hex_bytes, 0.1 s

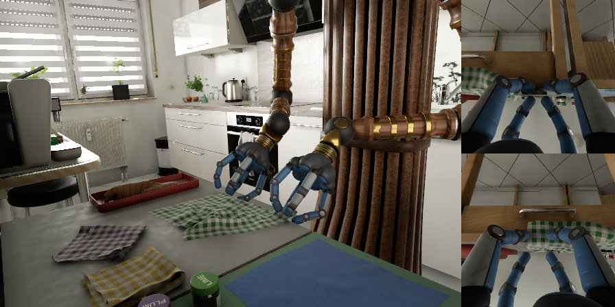R -20 326 930, -61 65 -45, 5 -54 -84, 57, tips 0 -39 178, 38 0 179, 0 38 179, -39 0 178. L 122 326 738, -62 64 -45, 78 55 -29, 31, tips 0 28 174, 22 0 172, 0 -22 172, -22 0 172. Base. Camera 1100, -1 22 98, 100 5 0

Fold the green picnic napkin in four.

7FE8027F1800800800BE18008118007ED8008008007F180080F8008008007FF7F2800800800DF88007F27FE7F3800801800800800800800800800800800
